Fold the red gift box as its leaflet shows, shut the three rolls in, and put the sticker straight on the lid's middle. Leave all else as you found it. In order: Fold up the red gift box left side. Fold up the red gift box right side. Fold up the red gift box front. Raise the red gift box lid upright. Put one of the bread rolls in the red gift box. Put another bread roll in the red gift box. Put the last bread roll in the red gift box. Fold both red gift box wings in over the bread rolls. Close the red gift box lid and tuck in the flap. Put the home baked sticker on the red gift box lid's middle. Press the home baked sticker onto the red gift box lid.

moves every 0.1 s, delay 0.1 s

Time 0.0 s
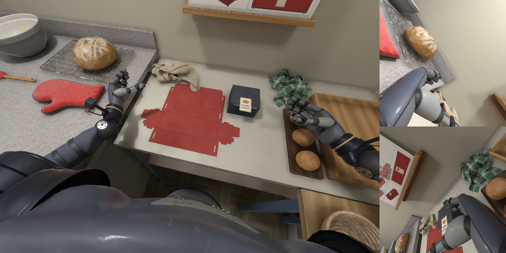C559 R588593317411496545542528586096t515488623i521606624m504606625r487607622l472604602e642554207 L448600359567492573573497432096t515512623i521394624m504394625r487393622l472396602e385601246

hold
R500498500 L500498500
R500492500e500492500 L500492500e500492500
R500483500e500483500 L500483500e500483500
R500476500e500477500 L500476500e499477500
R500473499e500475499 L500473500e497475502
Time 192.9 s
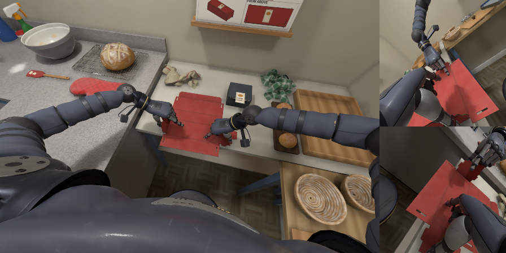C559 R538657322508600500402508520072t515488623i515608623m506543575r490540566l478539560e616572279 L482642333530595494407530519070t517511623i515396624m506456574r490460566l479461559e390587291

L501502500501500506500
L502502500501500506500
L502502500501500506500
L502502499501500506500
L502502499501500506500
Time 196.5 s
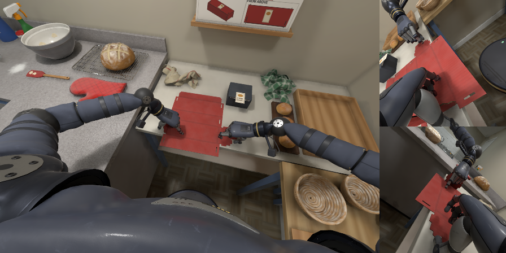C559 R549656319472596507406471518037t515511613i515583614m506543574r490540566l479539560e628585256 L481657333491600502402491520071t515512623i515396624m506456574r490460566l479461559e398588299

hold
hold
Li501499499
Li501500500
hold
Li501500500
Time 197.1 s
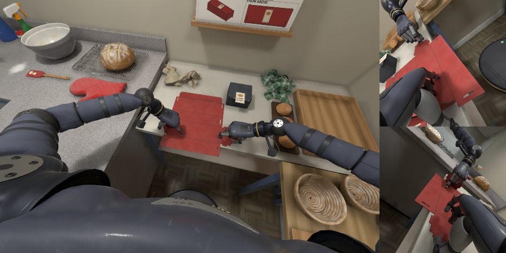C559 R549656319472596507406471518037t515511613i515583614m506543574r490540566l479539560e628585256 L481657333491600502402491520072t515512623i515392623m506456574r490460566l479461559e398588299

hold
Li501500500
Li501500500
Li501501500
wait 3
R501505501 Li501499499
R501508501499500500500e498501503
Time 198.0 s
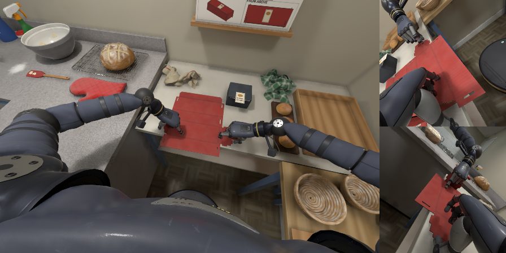C559 R549656319472596507406471518037t515511613i515583614m506543574r490540566l479539560e628585256 L482657333491600502402491520071t515512623i515394624m506456574r490460566l479461559e398588299

R498507501
R495503502 Li501498499
R493503502
R492502502500500500500 Li501497498
hold
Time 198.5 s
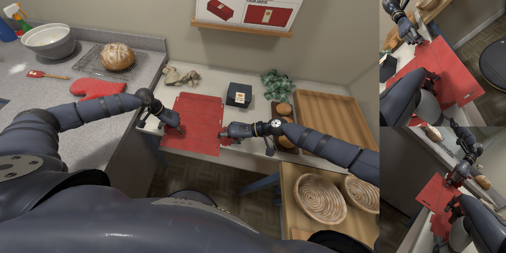C559 R548658320473596506406472519037t515511613i515583614m506543574r490540566l479539560e627585258 L481657333491600502402491520072t515512623i515394624m506456574r490460566l479461559e398589299

Li501496498
R495503500
Li501496498
R496502500500500503500t500502500 Li501496498
R496501500500500504500t500503500
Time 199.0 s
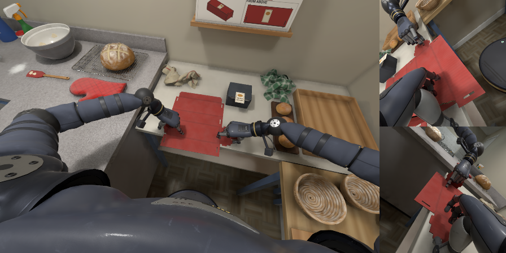C559 R548657320474596506406473519039t515509613i515583614m506543574r490540566l479539560e626584259 L481657333491600502402491520072t515512623i515394623m506456574r490460566l479461559e398588299

R497500500500499505500 Li501495497
R497499500501499505500t500504500
R497498500501500506500
R497497500501500506500t500505499
R497497500501500507500
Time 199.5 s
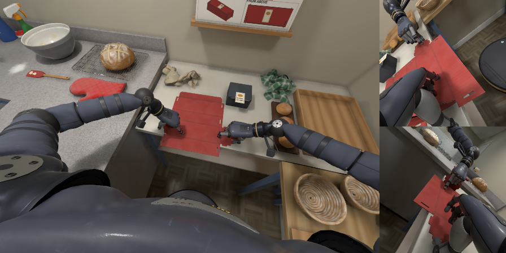C559 R548656320467594507408467519039t515508614i515583614m506543574r490540566l479539560e627587256 L481657333491600502402491520072t515512623i515393623m506456574r490460566l479461559e398588299

R497495500501500508500
R497495500501499509500t500506498 Li500495497
R498494501502499510500
R498494501502500510500t500505498 Lt500501500
R498493500502500509500 Li501494497
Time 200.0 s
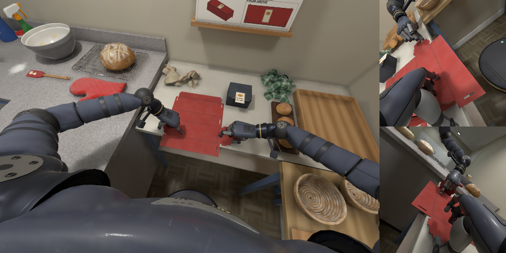C559 R548654320455589509413454517038t515510614i515583614m506543574r490540566l479539560e626591252 L481657333491600502402491520072t515512623i515393623m506456574r490460566l479461559e398588299

R497493500501500508500t499505499
R496493501501500508500 Li501494497
R495493501501500506500 Li501494497
R493493502501499504500 Lt500499501i501494497
R490491502500499501500
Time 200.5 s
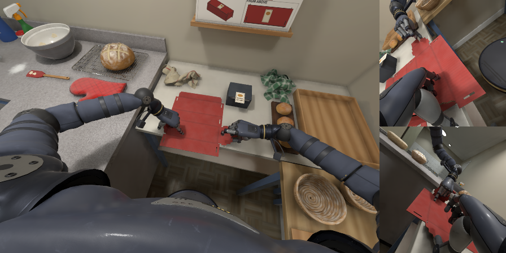C559 R548650320444582512419443516037t515511613i515583614m506543574r490540566l479539560e626594248 L481657333491600502402491520073t515513623i515393623m506456574r490460566l479461559e397588299

R486489503499500498500t500503500e500498504
R482489504498500493500 Li501493496
R478489505497499489500t500503501
R475491505497499486500
R475494505497500485500t499502502
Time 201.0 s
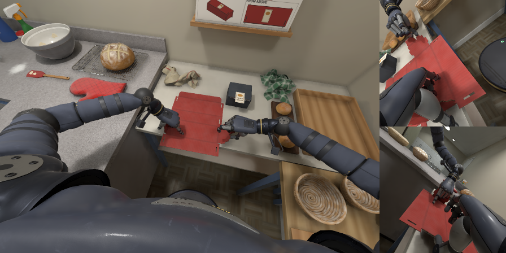C559 R543644321453588510414452517036t515512612i515583614m506543574r490540566l479539560e627589253 L481657333491600502402491520072t515512623i515393623m506456574r490460566l479461559e397588300

R483499504498500490500
hold
Rt500499502
Rt500499501 Li501494497
R500499500
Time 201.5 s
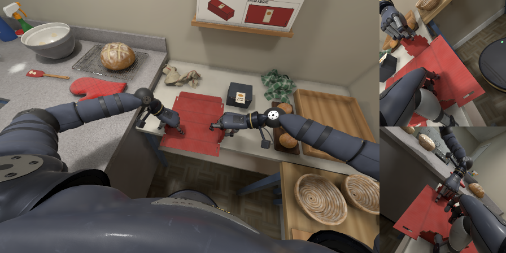C559 R537642322466594507408466518035t514513614i515583614m506543574r490540566l479539560e626583261 L481657333491600502402491520073t515512623i515392623m506456574r490460566l479461559e398588299

Rt500499500 Li501495497
hold
Rt501499499
Rt501500499 Li501496498
R493500502
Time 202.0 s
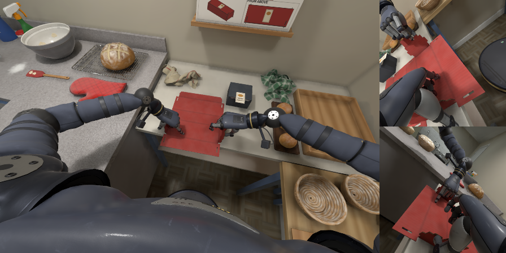C559 R537642322466594507408465518037t515511614i515583614m506543574r490540566l479539560e626583261 L481657333491600502402491520073t515512623i515391622m506456574r490460566l479461559e398588299

R482501504
R476502505
R476504506t500500499e488501517
R477507506 Li501496498
R479508505 Li501496498
